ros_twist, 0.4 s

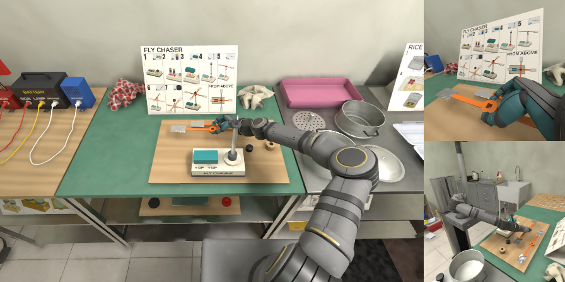R 606 158 66, -5 80 -60, 100 7 0, 16, tips 13 18 104, 13 57 105, 5 37 55. Base. Head 1 50. Camera 17 159 698, 64 1 -77, 1 -100 0

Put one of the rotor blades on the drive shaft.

twist: {linear: {x: -0.007, y: -0.041, z: 0.218}, angular: {x: 0.00, y: 0.00, z: 0.00}}
gripper: {position: 0.001}
thumb: {thumb_x: 0.000, thumb_y: 0.000, thumb_z: 0.000}
index: {index_x: 0.000, index_y: 0.000, index_z: 0.000}
middle: {middle_x: 0.000, middle_y: 0.003, middle_z: -0.007}
cmd_vel: {linear: {x: 0.000, y: 0.000}, angular: {z: 0.000}}
head: {pan: 0.00, tilt: 0.00}
